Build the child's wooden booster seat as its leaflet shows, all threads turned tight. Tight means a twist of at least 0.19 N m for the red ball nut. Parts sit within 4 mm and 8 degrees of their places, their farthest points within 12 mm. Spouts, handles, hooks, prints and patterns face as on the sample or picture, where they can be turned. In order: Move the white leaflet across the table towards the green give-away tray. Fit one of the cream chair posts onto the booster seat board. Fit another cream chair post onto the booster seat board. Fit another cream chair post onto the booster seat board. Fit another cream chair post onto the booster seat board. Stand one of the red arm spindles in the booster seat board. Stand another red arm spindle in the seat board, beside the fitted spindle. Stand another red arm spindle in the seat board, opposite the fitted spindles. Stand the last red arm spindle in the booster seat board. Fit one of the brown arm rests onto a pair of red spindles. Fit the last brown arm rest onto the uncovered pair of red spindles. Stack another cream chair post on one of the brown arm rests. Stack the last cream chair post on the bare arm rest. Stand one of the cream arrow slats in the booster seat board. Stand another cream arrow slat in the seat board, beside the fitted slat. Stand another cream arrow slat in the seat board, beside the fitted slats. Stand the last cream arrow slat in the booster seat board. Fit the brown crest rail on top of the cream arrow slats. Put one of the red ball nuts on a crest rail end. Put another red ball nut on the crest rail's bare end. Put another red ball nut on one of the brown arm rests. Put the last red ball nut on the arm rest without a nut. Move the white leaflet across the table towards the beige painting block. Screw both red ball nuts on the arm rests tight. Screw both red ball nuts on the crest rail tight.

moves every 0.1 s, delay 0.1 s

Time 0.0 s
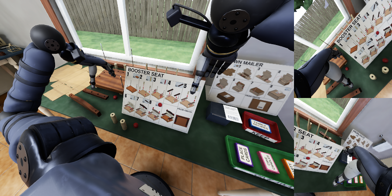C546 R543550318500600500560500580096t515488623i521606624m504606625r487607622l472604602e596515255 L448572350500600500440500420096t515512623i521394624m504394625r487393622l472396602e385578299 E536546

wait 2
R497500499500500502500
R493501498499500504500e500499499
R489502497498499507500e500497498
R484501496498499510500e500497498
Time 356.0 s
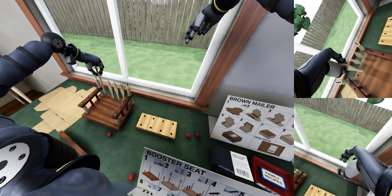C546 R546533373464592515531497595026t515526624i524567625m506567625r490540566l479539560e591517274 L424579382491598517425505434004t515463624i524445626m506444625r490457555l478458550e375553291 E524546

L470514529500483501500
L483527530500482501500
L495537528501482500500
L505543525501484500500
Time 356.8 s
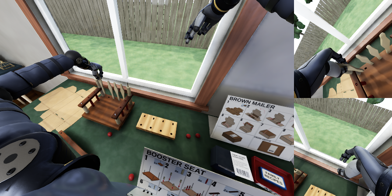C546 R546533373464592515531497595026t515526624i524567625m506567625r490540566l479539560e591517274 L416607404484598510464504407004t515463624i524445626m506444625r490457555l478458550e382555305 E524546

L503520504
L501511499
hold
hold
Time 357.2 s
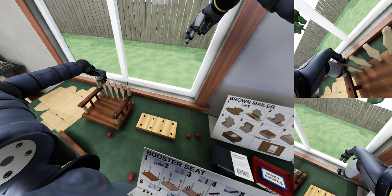C546 R546533373464592515531497595026t515526624i524567625m506567625r490540566l479539560e591517274 L417615405483598510468504405004t515463624i524445626m506444625r490457555l478458550e383556306 E524546

L501500500
hold
hold
L500500499501500500500
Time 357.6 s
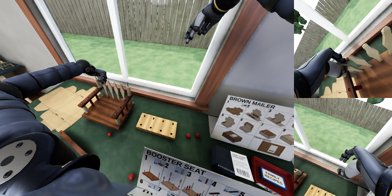C546 R546533373464592515531497595026t515526624i524567625m506567625r490540566l479539560e591517274 L417615405483598510467504406004t515463624i524445626m506444625r490457555l478458550e383556306 E524546

L501500499502501500500
L501500499503502500500
L501500499503502500500
hold
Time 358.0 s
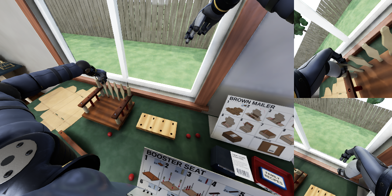C546 R546533373464592515531497595026t515526624i524567625m506567625r490540566l479539560e591517274 L417615405483598513466507406004t515463624i524445626m506444625r490457555l478458550e383556306 E524546

L500500500
hold
hold
L500502500499500499500
L499504500
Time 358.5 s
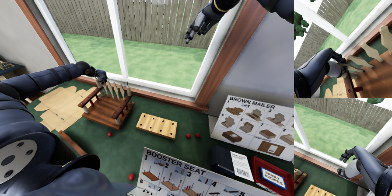C546 R546533373464592515531497595026t515526624i524567625m506567625r490540566l479539560e591517274 L417615405483598514465508406004t515463624i524445626m506444625r490457555l478458550e382556305 E524546

L499505500
L500506500
hold
hold
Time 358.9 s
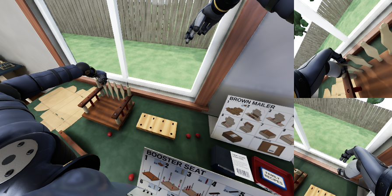C546 R546533373464592515531497595026t515526624i524567625m506567625r490540566l479539560e591517274 L417618405484598513465507406004t515463624i524445626m506444625r490457555l478458550e383556306 E524546

hold
hold
L500504500
L500508500
L500510500
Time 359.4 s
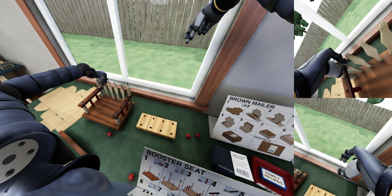C546 R546533373464592515531497595026t515526624i524567625m506567625r490540566l479539560e591517274 L417619406484598513465507406003t515463624i524445626m506444625r490457555l478458550e383556306 E524546

L499509500
hold
hold
hold
Lt501495499i499503499m500503499
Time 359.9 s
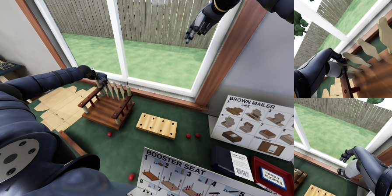C546 R546533373464592515531497595026t515526624i524567625m506567625r490540566l479539560e591517274 L417621405484598513465507406005t515464624i524444626m506444625r490457555l478458550e383557306 E524546

L500500500t500499500i500501500m500501500
Lt500501500i500498500m500498500
Lt500502500i500497500m500497500
Lt500504500i500496500m500496500
Lt500507500i500492500m500494500r500501502l500501501
Lt500505500i500494500r500504504l501502505
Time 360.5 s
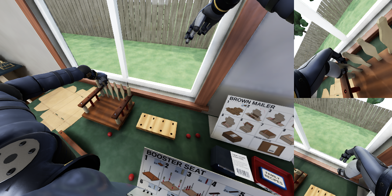C546 R546533373464592515531497595026t515526624i524567625m506567625r490540566l479539560e591517274 L417621405484598513465507406011t515466624i524441626m506440625r490457556l478458550e383557306 E524546

Lm500496500r500501505l500501504
Lr500501503l501502504 E502500
Lr500500506l501501504 E518500
Ll501501504 E547500
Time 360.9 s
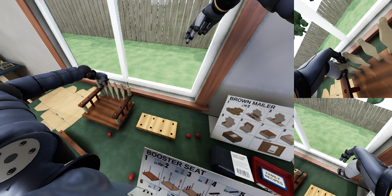C546 R546533372464592515532497595026t515526624i524567625m506567625r490540566l479539560e591517273 L418621406484598513465507407020t515470624i524436626m506436625r490459560l478461555e384557307 E525546

Lr500501505 E580500
Lr500500502l500500502 E606501
E617501
E611501
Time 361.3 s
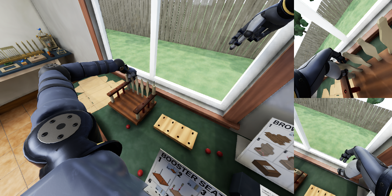C546 R592533348471592527562497578026t515526624i524567625m506567625r490540566l479539560e600517239 L483621423490598518435507424020t515470624i524436626m506435625r490460566l479461559e417557342 E545546

E587501
E552501
hold
hold
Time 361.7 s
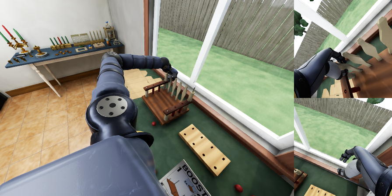C546 R627533308482592535586497552026t515526624i524567625m506567625r490540566l479539560e597516204 L551621417497598520413507452020t515470624i524436626m506435625r490460566l479461559e461556363 E565546

hold
hold
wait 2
L500489497
L501477495t500504500i500496500m500497500
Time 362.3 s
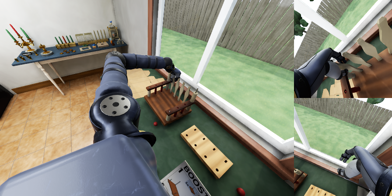C546 R629533306483592535586497550026t515526624i524567625m506567625r490540566l479539560e597516202 L554621416497598520412507453020t515470624i524436626m506435625r490460566l479461559e462556364 E566546

L501465495500501501500t500509500i500492500m500492500
L500455495499501501500m500492500
L497450495497501501500
L490453494496502502500
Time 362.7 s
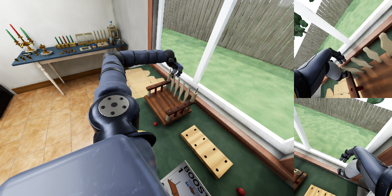C546 R629533306483592535586497550026t515526624i524567625m506567625r490540566l479539560e597516202 L555607414497598520412506454033t515477624i524429626m507429625r490460566l479461559e461555364 E566546

L475474487496502502500
L461497479496502502500
L454511475496502502500
Re500500499 L454517475497501502500e458502479
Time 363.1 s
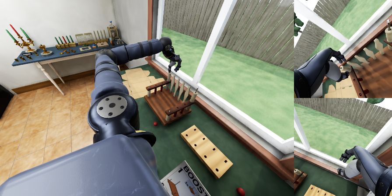C546 R629533306483592535586497550026t515526624i524567625m506567625r490540566l479539560e597516202 L544595408494599514410501456037t515479624i524428626m507427625r490460566l479461559e451553361 E566546

L455519475497501502500e459503477
L456519475496502502500e461502474
L456519475496502502500e463500472
L456519475496501502500e465500470
